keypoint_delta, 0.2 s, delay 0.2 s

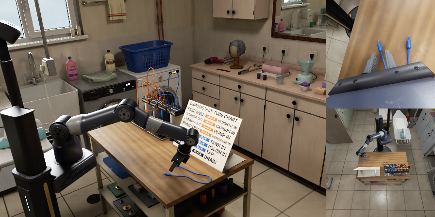R -6 877 1343, -45 87 21, 40 -1 91, 28. Base. Camera 935, -2 37 93, 100 6 0

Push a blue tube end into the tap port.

R481524506501499500501499500
